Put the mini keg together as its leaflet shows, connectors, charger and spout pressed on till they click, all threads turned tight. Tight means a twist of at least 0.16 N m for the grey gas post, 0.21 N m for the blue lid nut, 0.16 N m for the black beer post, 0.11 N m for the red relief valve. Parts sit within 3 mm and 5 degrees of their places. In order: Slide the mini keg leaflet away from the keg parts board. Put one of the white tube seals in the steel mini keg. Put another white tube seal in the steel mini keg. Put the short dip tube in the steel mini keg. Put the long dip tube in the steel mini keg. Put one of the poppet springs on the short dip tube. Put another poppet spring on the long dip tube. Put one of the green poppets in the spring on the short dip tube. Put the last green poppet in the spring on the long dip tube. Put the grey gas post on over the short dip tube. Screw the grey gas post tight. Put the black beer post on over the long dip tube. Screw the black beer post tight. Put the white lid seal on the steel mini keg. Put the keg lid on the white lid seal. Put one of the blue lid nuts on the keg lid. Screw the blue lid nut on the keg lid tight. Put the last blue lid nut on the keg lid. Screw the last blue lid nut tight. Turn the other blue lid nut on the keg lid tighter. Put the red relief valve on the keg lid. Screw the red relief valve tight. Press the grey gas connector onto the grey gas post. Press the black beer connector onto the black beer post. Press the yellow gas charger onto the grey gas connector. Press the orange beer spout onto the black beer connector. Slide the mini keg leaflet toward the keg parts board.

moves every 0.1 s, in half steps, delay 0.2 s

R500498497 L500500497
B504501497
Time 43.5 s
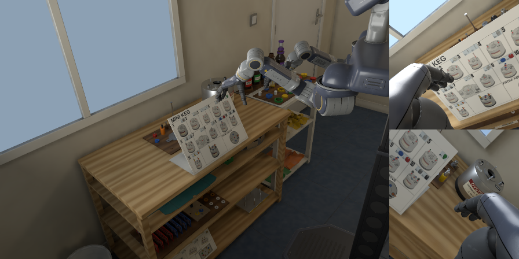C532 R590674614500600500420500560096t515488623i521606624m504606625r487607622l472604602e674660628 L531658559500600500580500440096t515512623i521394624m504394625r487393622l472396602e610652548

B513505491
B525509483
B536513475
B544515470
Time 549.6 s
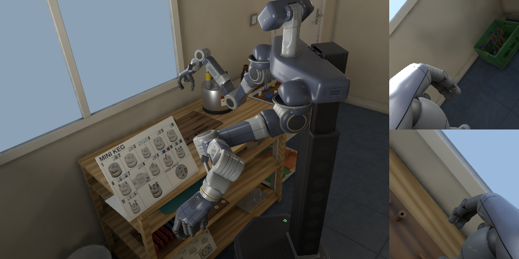C532 R470693669501600500408501540052t515514624i524580625m507580626r490540566l478539559e540693627 L486683403500600500593500538044t515483624i524424626m507423625r490460566l479460560e502660478

R439556441500466500500
R438556443500466500500
R438558443499466502500
R438558443499466502500
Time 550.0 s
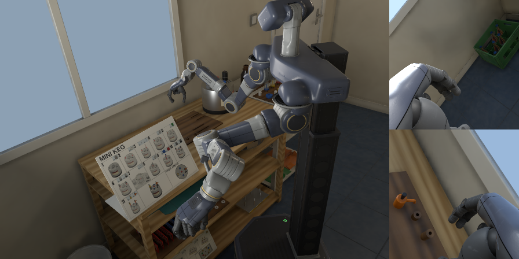C532 R455705656501600500401500513052t515514624i524580625m507580626r490540566l478539559e538695623 L486683403500600500593500538044t515483624i524424626m507423625r490460566l479460560e502660478

R442554445500466500500
R446548449499470502500
R457536460499476502500
R472524474501484503500
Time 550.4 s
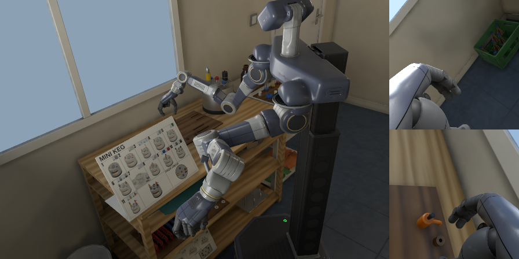C532 R442718644501600500401501488052t515514624i524580625m507580626r490540566l478539559e532693620 L486683403500600500593500538044t515483624i524424626m507423625r490460566l479460560e502660478

R485512484501490503500
R493506490
R498502495500498500500
hold
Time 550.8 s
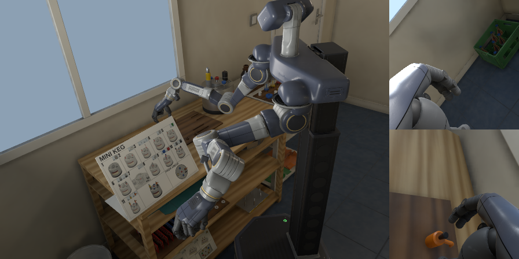C532 R436723638500600500403500477052t515514624i524580625m507580626r490540566l478539559e530692620 L486683403500600500593500537044t515483624i524424626m507423625r490460566l479460560e502660478

hold
R502498501
hold
Rt500505500i500495500m499494500
hold
Rt500505500i500495500m500494500
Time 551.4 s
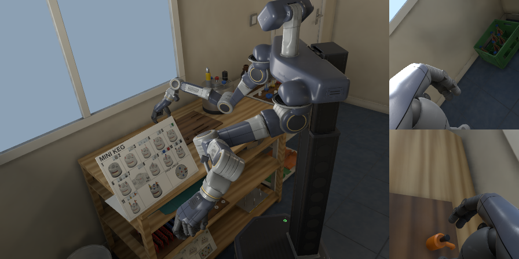C532 R436724638500600500403500476050t515514624i524579625m507579626r490540566l478539559e529692620 L486683403500600500593500538044t515483624i524424626m507423625r490460566l479460560e502660478

Rt500504500i500495500m500496500
Rt500501500i500499500m500499500
Rt500510498i500495499m500495498r500500499l501500499
R501502498t500502500i500499500m500499500r500500501l501500501
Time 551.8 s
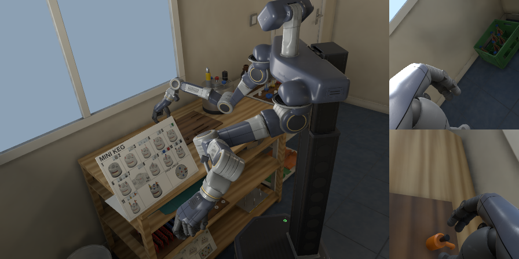C532 R436724638500600500403500476038t515520624i524573625m506572626r490540566l478539559e529692620 L486683403500600500593500538044t515483624i524424626m507423625r490460566l479460560e502660478

R494514499t500508499i500495500m500496499r500500499l501500500
R487528499t500497501i500501501m500502501r500500501l500500501
R492538498500502500500i500501500
R498544499
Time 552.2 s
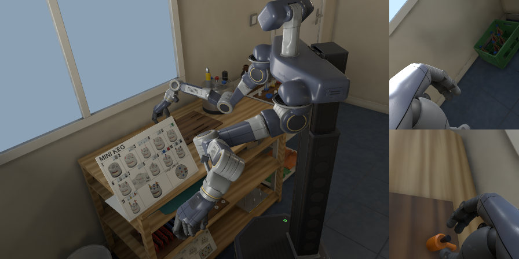C532 R434728638500600500403500476031t515525624i524570626m506570625r490540566l479539559e529691619 L486683403500600500593500538044t515483624i524424626m507423625r490460566l479460560e502660478

R503536499
R503524499
R503512499
R500506500
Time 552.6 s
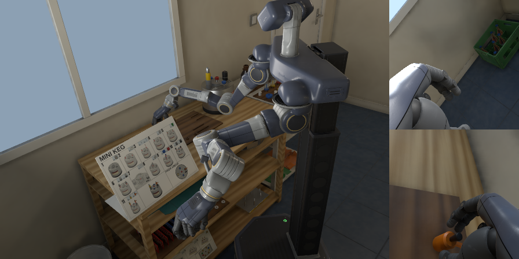C532 R434736638501600500403500477035t515522625i524571625m506572625r490540566l479539560e529692618 L486683403500600500593500538044t515483624i524424626m507423625r490460566l479460560e502660478

hold
hold
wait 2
Rt500502500m500499500
Rt500506500i500496500m500495500
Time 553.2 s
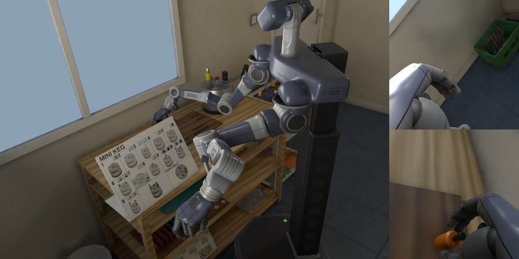C532 R433736638500600500403500477034t515523625i524571625m506571625r490540566l479539560e529692618 L486683403500600500593500538044t515483624i524424626m507423625r490460566l479460560e502660478

R503498497
Rt500505500i500496500m500494500
Rt500505500i500496500m500494500
Ri500496500m500494500
Rt500499499i500496500m500500499
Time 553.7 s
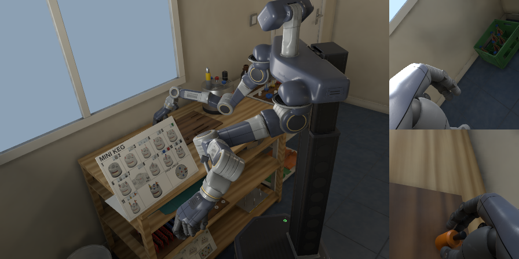C532 R433736638500600500403500477022t515529625i524566625m506565626r490540566l479539560e529693618 L486683403500600500593500538044t515483624i524424626m507423625r490460566l479460560e502660478

Rt500499499i500496500m500500499
Ri500495500
Rt500507499i500498499m500496499r500500499
Rt502520495i499494498m500491497r500500497l500500498
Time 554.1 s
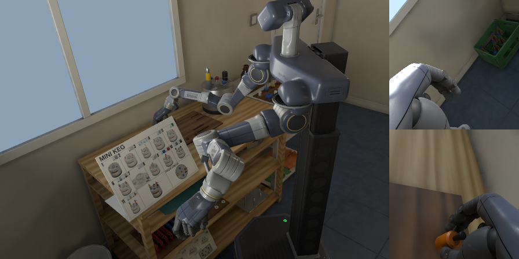C532 R433736638500600500403500477022t515527624i524562626m506565625r490540566l479539560e529693618 L486683403500600500593500538044t515483624i524424626m507423625r490460566l479460560e502660478

Rt502521494i499493497l501500497
Rt502521493i498490497m499490496r500500497
Rt502522492i498489496m499488495r500500497l501501497
Rr500500497
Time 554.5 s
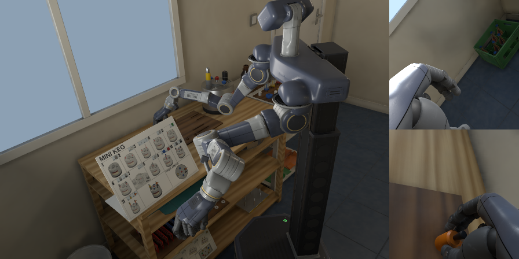C532 R433736638500600500403500477018t516530624i524562625m506564625r490540563l479539557e529693618 L486683403500600500593500538044t515483624i524424626m507423625r490460566l479460560e502660478

Rr500500497l500500498
Rr500500497l500500498
hold
Rr500501497l500501498
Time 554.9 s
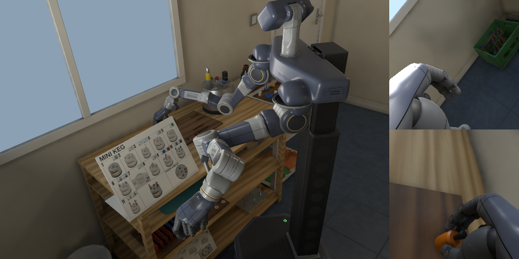C532 R433736638500600500403500477018t516531624i524562625m506564625r490540560l479540554e529693618 L486683403500600500593500538044t515483624i524424626m507423625r490460566l479460560e502660478

hold
hold
R502476501t501521493r500501499l500501499
R502450501
R502420501
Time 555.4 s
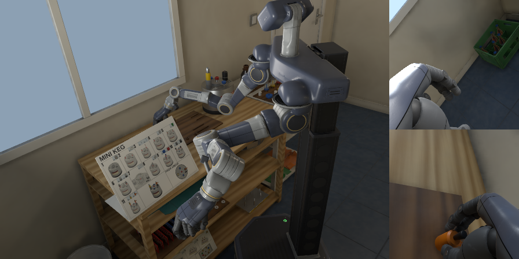C532 R433734638500600500403500477018t516531624i524562625m506564625r490541557l479541552e529692618 L486683403500600500593500538044t515483624i524424626m507423625r490460566l479460560e502660478

R504402500r499501499l500500499
R509392504500502500500t502523491i498489496e487472525
R514390508500504500500t502526490i498487496m500486494r499502499e487470527
R525394518500508500500t502529488i497486495m500485493e490472526
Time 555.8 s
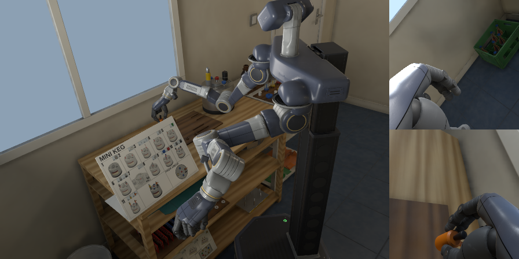C532 R434715638500600500403500478018t516530624i524562625m506564625r490542556l478542551e527689621 L486683403500600500593500538044t515483624i524424626m507423625r490460566l479460560e502660478

R533400528498512499500t503530487i497485494m499484492r500501500
R546408539498516499500
R555418547500518500500
R565430556500522500500
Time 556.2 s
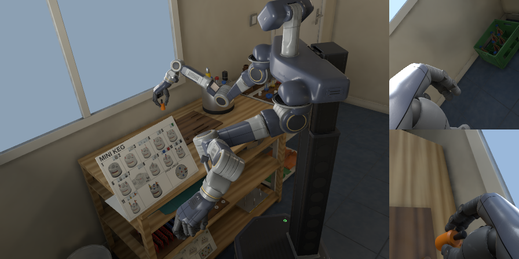C532 R442691646500600500401500488017t516531624i523562625m505563625r490543556l478542551e526683627 L486683403500600500593500538044t515483624i524424626m507423625r490460566l479460560e502660478

R571442561500524500500
R576452565500526500500
R577456566499528497500
R579458567499528497500
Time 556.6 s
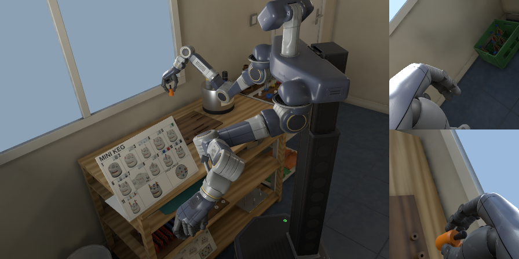C532 R456680658499600500400499504017t516531624i523562625m505563625r490543556l478542551e531682633 L486683403500600500593500538044t515483624i524424626m507423625r490460566l479460560e502660478

R579460567500526500500t501529488
R579460567500528500500t500522492i498488496m501487495
R577460566501528498500t500520493i499489496m501489495
R577460566501528498500
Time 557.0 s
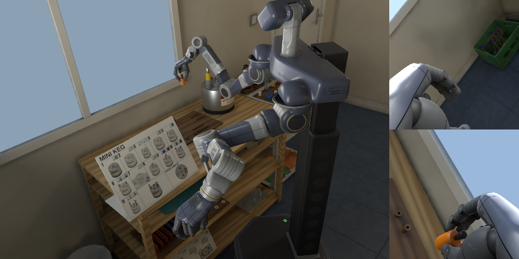C532 R472671673499600500403500525017t516531624i523562625m505563625r490543556l478542551e536679639 L486683403500600500593500538044t515483624i524424626m507423625r490460566l479460560e502660478

R579460567500528500500e531474534
R579460567500526500500e533472533
R578460565500526500500e530468531
R578458564500528500500
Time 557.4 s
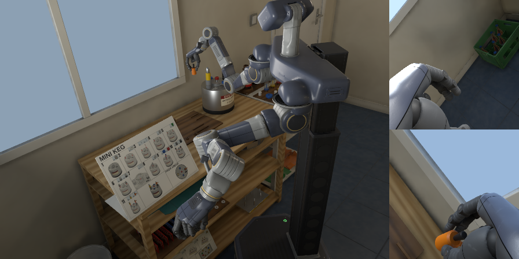C532 R489663688500600500411500545018t515530624i524562625m506563625r490543556l478542551e543674646 L486683403500600500593500537044t515483624i524424626m507423625r490460566l479460560e502660478

R579460567501528498500
R579460567501528498500
R578460564502528501500t501523492m499488495
R580464565502528501500t501521492i498491497
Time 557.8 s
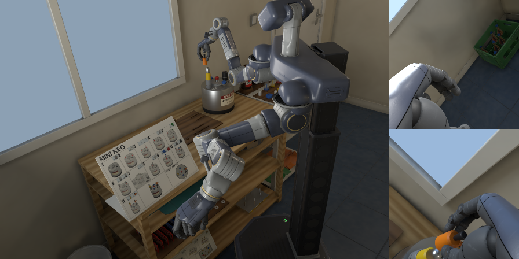C532 R506654703500600499422501563018t515530624i524561625m506563625r490543556l478542551e549666652 L486682403500600500593500538044t515483624i524424626m507423625r490460566l479460560e502660478

R581474568500528500500m500489495
R579498567500528500500t501523492i498490497m500488495
R575524563503526499500t502526490i498488496m500486494
R560558547503520499500t502529488i497486495m499485493
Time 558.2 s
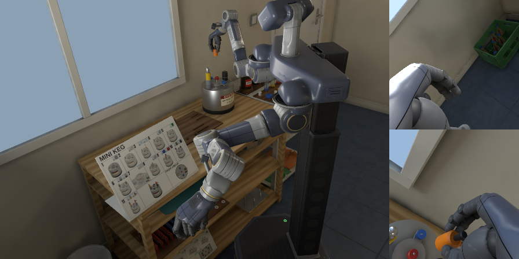C532 R523650719500600499437500578018t515530624i524562625m506563625r490543556l478542551e556659657 L486682403500600500593500538044t515483624i524424626m507423625r490460566l479460560e502660478

R540584532500514500500t502530487i497485494m499484492
R521592516500508500500
R509582504503504499500t501523492i498489496m500487495
R505558498t501520493i499490497m501489496
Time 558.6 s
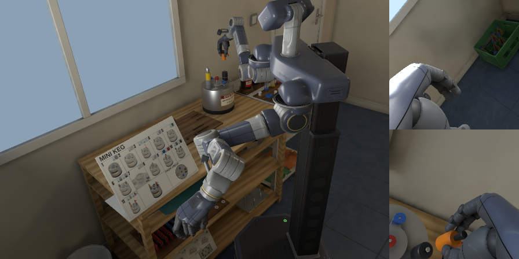C532 R532666727500600499447501585017t515531624i523562625m505563625r490543556l478542551e561668654 L486682403500600500593500538044t515483624i524424626m507423625r490460566l479460560e502660478

R503532497t501521493
R501516498m500488495
R501508498
Re507502499
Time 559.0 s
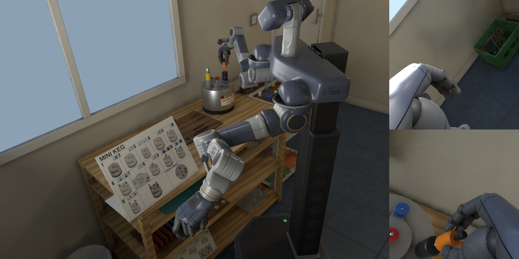C532 R533676727500600500447500585018t515530624i524562625m506564625r490543556l478542551e561674650 L486682403500600500593500538044t515483624i524424626m507423625r490460566l479460560e502660478

hold
R503498497
hold
hold
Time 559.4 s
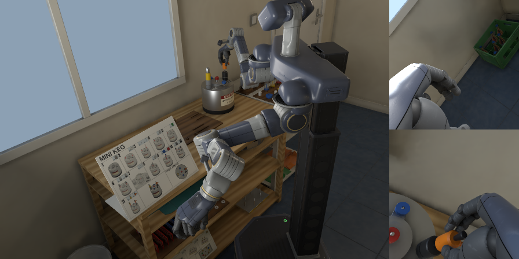C532 R532676727500600500447500585018t515530624i524561625m506563625r490543556l478542551e562675650 L486682403500600500593500538044t515483624i524424626m507423625r490460566l479460560e502660478

R503504497502496501500
R502508496504494502500
R502510496504496502500
R503512497502496501500
R503514499
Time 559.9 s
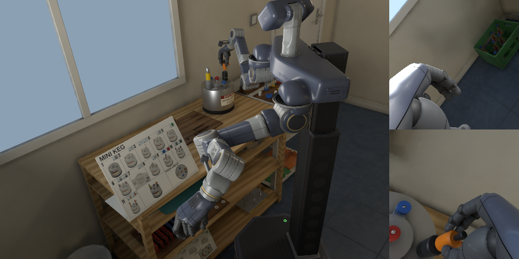C532 R532678727500600502445498583018t515530624i524561625m506563625r490543556l478542551e563677649 L486682403500600500593500538044t515483624i524424626m507423625r490460566l479460560e502660478

R501514498
R502514496
R503512497
R503510499
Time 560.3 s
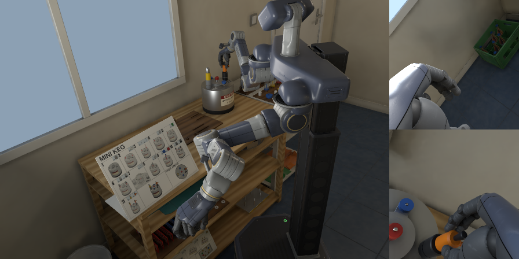C532 R532681727499600502444498583018t515530624i524561625m506563625r490543556l478542551e563679648 L486682403500600500593500538044t515483624i524424626m507423625r490460566l479460560e502660478

R503516499t502524491i497488496m500487494
R503520499t503527489i497487495m500485493
R503524499t503530487i497485494m500484492
R503528499
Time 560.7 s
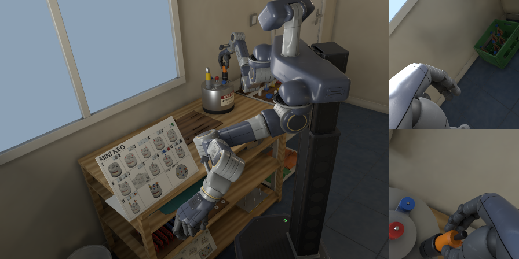C532 R532682727499600503444497583017t515530624i523561625m506563625r490543556l478542551e563679647 L486683403500600500593500538044t515483624i524424626m507423625r490460566l479460560e502660478

R503530499t503530488m499484493
R503530499t504531487i498486495m499485494
R502528501
R502520501
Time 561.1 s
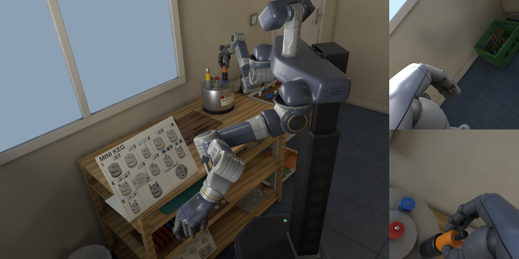C532 R532682727499600504444496583017t515531623i523561625m506563624r490543556l478542551e563680647 L486683402500600500593500538044t515483624i524424626m507423625r490460566l479460560e502660478

R502508501
R502500501
R503492499
R503490499
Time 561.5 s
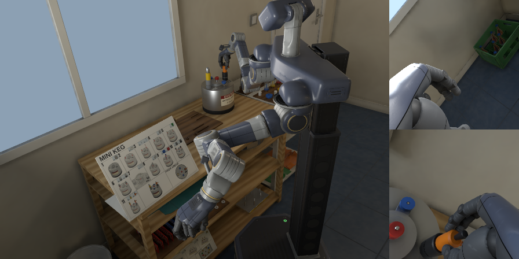C532 R532682727499600503444497583017t515531623i524561625m507564625r490543556l478542551e563679648 L486683403500600500593500537044t515483624i524424626m507423625r490460566l479460560e502660478

Rt502524491i498489496m499488495
Rt502521493i498490497m499489496
hold
hold
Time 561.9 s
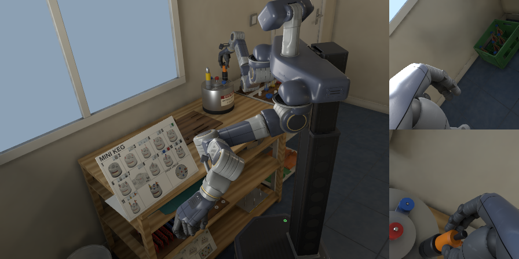C532 R532681727499600502444498583017t515531623i524562625m506564625r490543556l478542551e563678648 L486682403500600500593500538044t515483624i524424626m507423625r490460566l479460560e502660478

R503490499
R503480497
R502478496
R502482496
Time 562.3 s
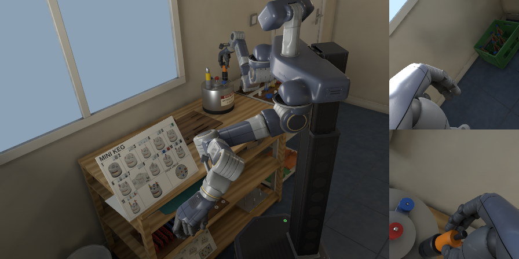C532 R533679727499600502444498583018t515531624i524562625m506564625r490543556l478542551e563677649 L486682403500600500593500538044t515483624i524424626m507423625r490460566l479460560e502660478

R503488499
R503492499
hold
hold
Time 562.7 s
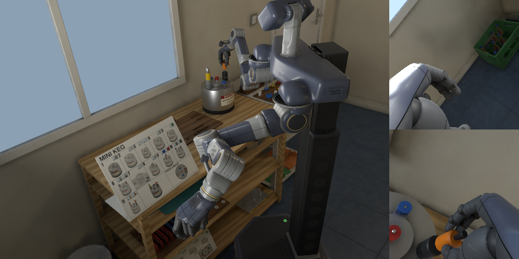C532 R533676727499600502444498583018t515531624i524562625m506564625r490543556l478542551e562676650 L486682403500600500593500538044t515483624i524424626m507423625r490460566l479460560e502660478

hold
R502506496504500502500
R502514496505498503500
R503516497
R503514497
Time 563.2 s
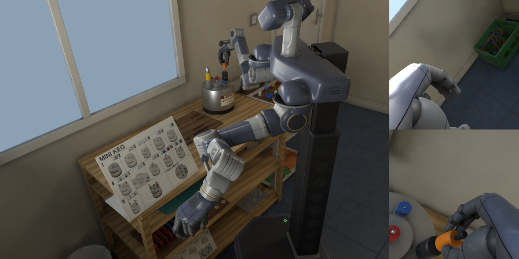C532 R532678727499600504443496582018t515531624i524562625m506564625r490543556l478542551e563678648 L486682403500600500593500538044t515483624i524424626m507423625r490460566l479460560e502660478

R503512499
R501514498
R502514496
R502512496
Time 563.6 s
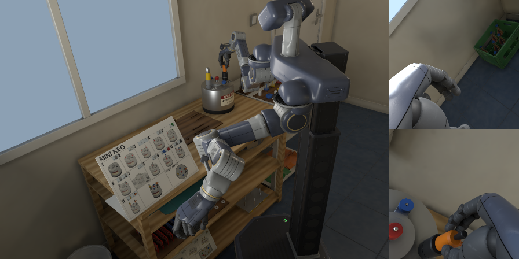C532 R533681727498600504443495582018t515531624i524562625m506564625r490543556l478542551e563680647 L486682403500600500593500538044t515483624i524424626m507423625r490460566l479460560e502660478

R503514499t501524491i498488495m500487494
R503518499t502527489i498486494m500485493
R503524499t502530487i497485494m500484492
R501528498m499484493
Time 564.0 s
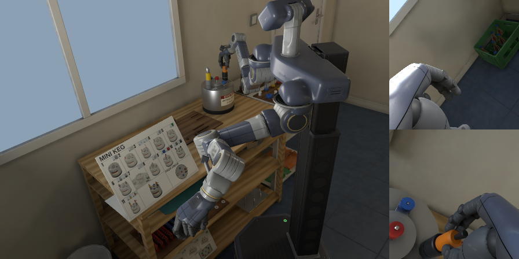C532 R533682727498600506443494582017t515531623i524562625m506564625r490543556l478542551e563680646 L486683403500600500593500538044t515483624i524424626m507423625r490460566l479460560e502660478

R501532498
R502534501t504530488
R502534501
hold
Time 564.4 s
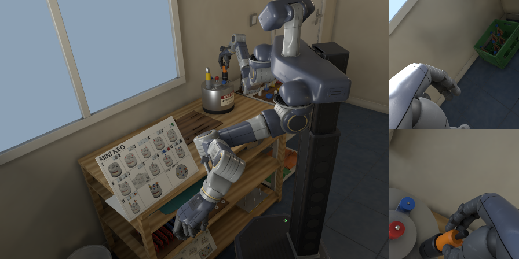C532 R532682727498600507443493582016t514532623i523562625m505564624r490543556l478542551e563681646 L486683402500600500593500538044t515483624i524424626m507423625r490460566l479460560e502660478

R504524502
R504516502
R502510501
R503502499
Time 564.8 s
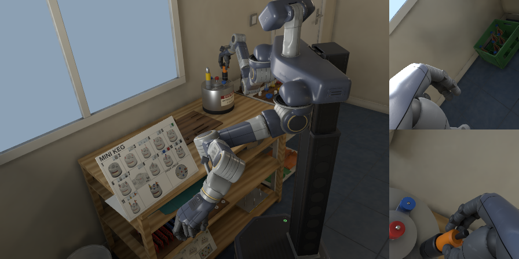C532 R532682727498600506443494582017t515532623i523562625m505564625r490543556l478542551e563681646 L486683403500600500593500538044t515483624i524424626m507423625r490460566l479460560e502660478

R503494499
R503490499
R503488499
hold
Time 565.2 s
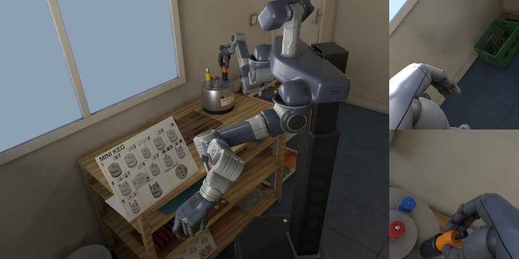C532 R532682727499600504443496582017t515531624i523562625m505564625r490543556l478542551e563680647 L486682403500600500593500537044t515483624i524424626m507423625r490460566l479460560e502660478

hold
R502496496500500500500
hold
hold
R503496497
R502498496
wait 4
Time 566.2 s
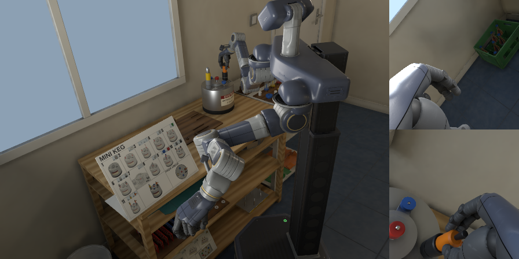C532 R532682727499600504443496582017t515531624i524562625m505564625r490543556l478542551e562680647 L486682403500600500593500538044t515483624i524424626m507423625r490460566l479460560e502660478

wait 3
Rt503525490i499488496m500487494
Rt501510497i500495499m500495498
Rt500499500i500501500m500501500
Rt500498500i499502500m500502500
Rt500497500i499503500m500503500
Rt500496500i499504500m500503500
R503498499t500488500i500511500m501511500r500499502l500499501
Rt500481500i500519500m501518500r500498506l501498505
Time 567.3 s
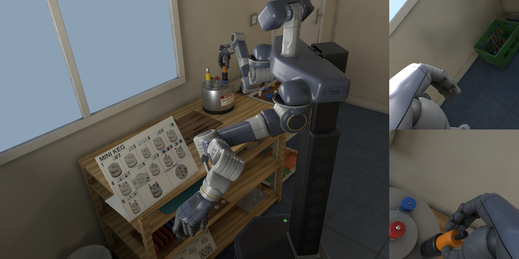C532 R532682726499600504443496582023t515528624i523565625m505568625r490543556l478542551e562680647 L486682403500600500593500538044t515483624i524424626m507423625r490460566l479460560e502660478

Rt500480500i501520500m501519500r500499504l501499504
Rr500497504l500499503
Rr500498504l501498503
hold
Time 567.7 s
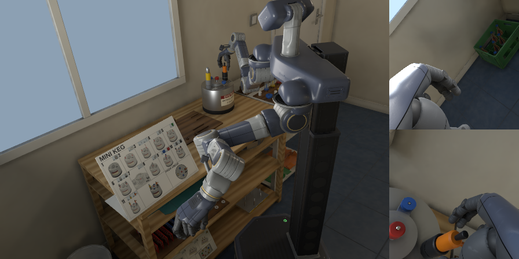C532 R532682727499600504443496582063t514509624i524586625m506587625r490541561l478540555e562680647 L486682403500600500593500538044t515483624i524424626m507423625r490460566l479460560e502660478

Rl501499502
Rr500501502l500500501
hold
Rl500501501
R503496497
R503476497502500501500l500501501
